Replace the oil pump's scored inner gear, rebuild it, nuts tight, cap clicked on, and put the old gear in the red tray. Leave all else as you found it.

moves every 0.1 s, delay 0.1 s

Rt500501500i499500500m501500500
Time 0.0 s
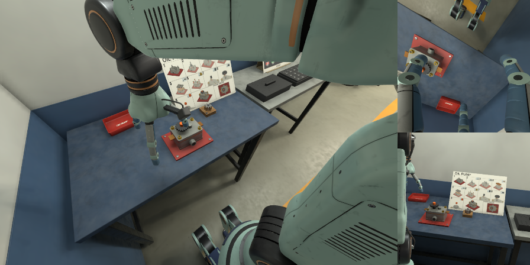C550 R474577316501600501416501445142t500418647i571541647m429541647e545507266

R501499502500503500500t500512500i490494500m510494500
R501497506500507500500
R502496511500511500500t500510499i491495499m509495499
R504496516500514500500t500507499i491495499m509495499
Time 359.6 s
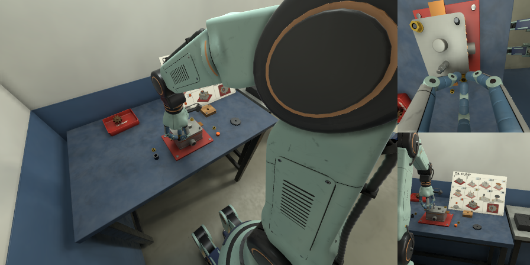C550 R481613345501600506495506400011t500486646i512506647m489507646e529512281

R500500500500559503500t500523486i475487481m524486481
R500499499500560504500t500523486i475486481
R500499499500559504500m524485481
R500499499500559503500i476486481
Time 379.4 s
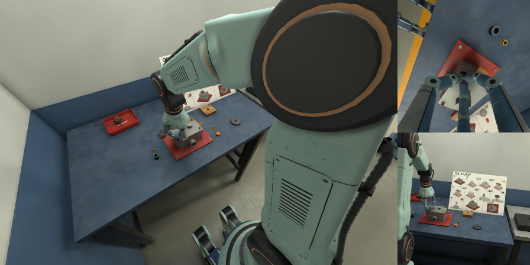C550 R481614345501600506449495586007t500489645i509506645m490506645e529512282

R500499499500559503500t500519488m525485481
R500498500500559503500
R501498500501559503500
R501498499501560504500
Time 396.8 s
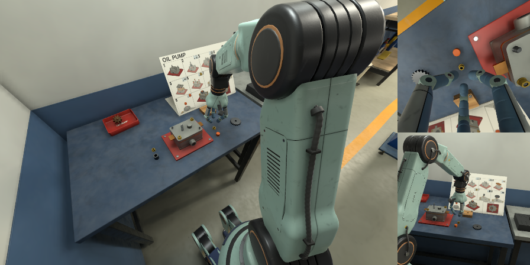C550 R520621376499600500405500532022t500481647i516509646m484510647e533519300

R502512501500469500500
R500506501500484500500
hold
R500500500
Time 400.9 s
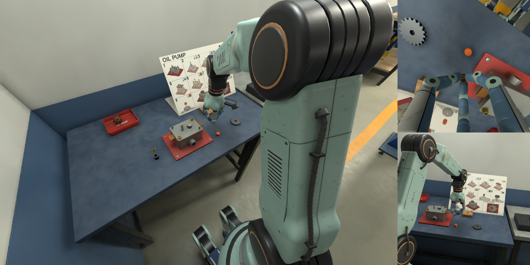C550 R516616373500600500419500442009t500487646i510506646m489506646e532517296

R474480476500457500500
R474491476500456500500
R480501481500456500500
R487506487499461500500
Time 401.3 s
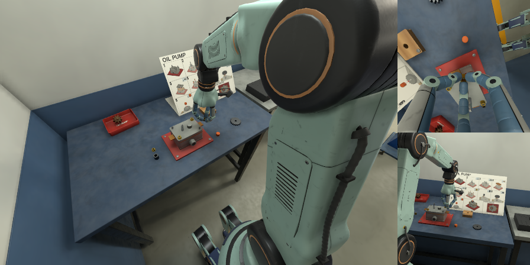C549 R506607363500600501471501404009t500487646i510506646m489506646e532513287

R492506492499471500500
R496504496500482501500
R498502498500492501500
hold
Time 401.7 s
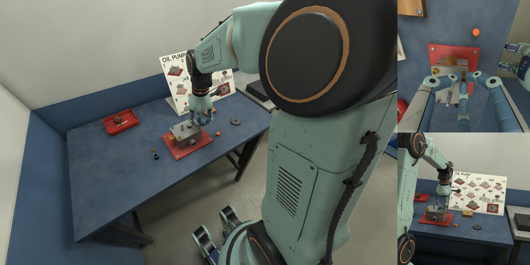C550 R502609359500600500516500401009t500487646i510506646m489506646e532512285

hold
hold
Rm508497496
hold
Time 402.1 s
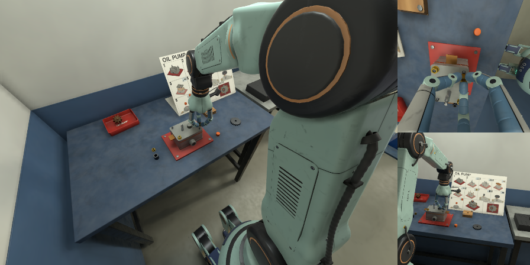C550 R502609359500600500518500402009t500487646i510506646m489506646e532512285

hold
R500503501
R500506501
R500508500500501499500
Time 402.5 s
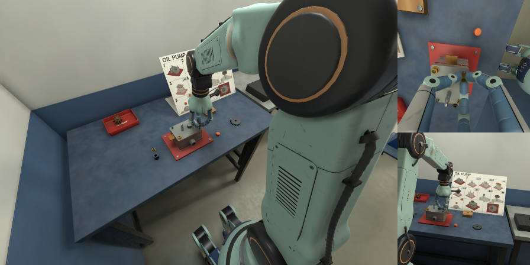C550 R502610359500600500518500402009t500487646i511506646m490506646e532512286

R500508500
R500506500
R501504500
hold
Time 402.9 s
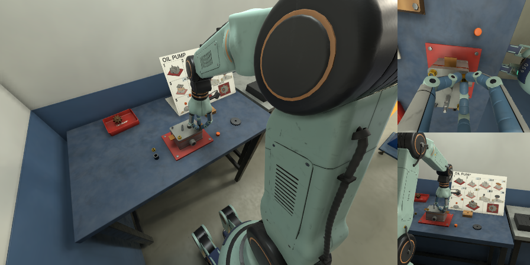C550 R502613359500600500517500401009t500488645i511506646m489507646e531513287

hold
hold
Rt500505498i493495496m508495495
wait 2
R500501500500502500500t500506497i492494495m510494494
R500501500500507501500i491494495
R500501500500526501500m510494495
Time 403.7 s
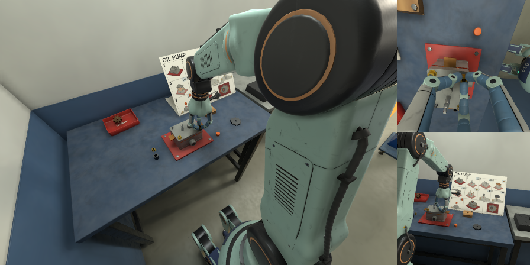C550 R502613359500600500514500401009t500488645i511506646m490507645e531513287

R500501500500546500500
R500500500499555500500
R500500500499557500500
R500501501499558500500
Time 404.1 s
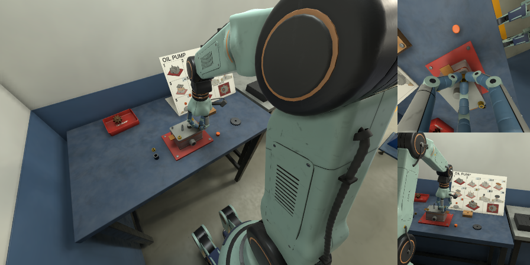C550 R502613359499600500449500414009t500488645i511505646m490507646e531513287

R500501500499557500500
R500501500499557500500
R500501500500557500500
R500501500500558500500
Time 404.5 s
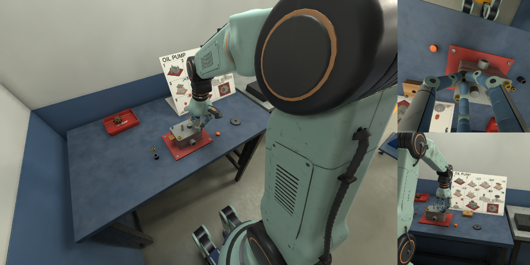C550 R502613359500600500402500482008t500488645i511505646m490507646e531513287

R501501500499557500500i489496495m508493495
R501501500499557500500
R500501500499557500500
R500501500499557500500
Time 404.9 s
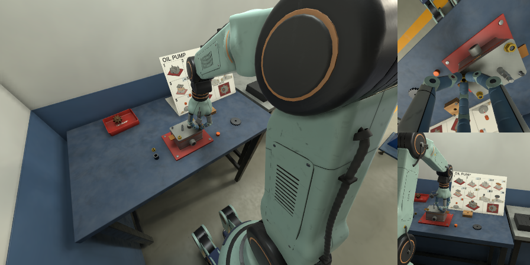C550 R502613359500600500423500563008t500488645i511506646m490506646e531513287

R500501500499557500500
R500501500500558500500
R501501500500557500500
R501500500499557500500
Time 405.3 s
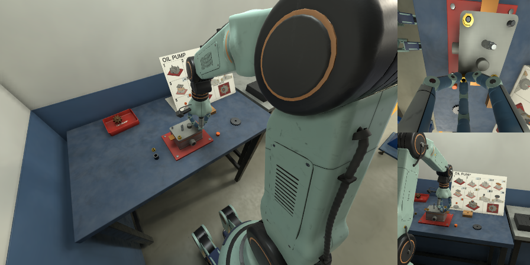C550 R502613359500600500498500600008t500488646i510506646m490506646e531513287

R500501500499557500500
R500501500500557500500
R500500500500557500500
R500501500500557500500
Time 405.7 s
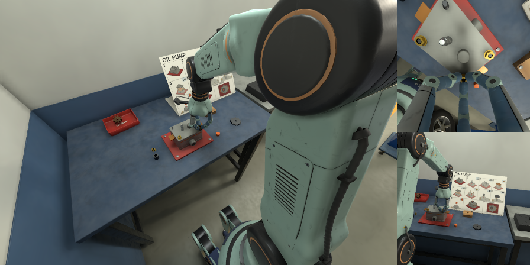C550 R502613359500600500574500567008t500487646i510506646m490506646e531513287

R500501500499557500500
R500500500499558500500
R500501500500558500500
R500501500500557500500
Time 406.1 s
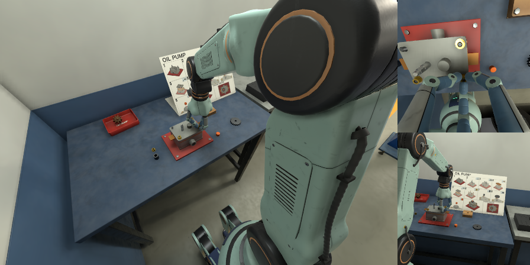C550 R502613359500600500599500487008t500487646i510506646m489506646e531513287

R500500500500553500500
R500501500500534500500
hold
hold
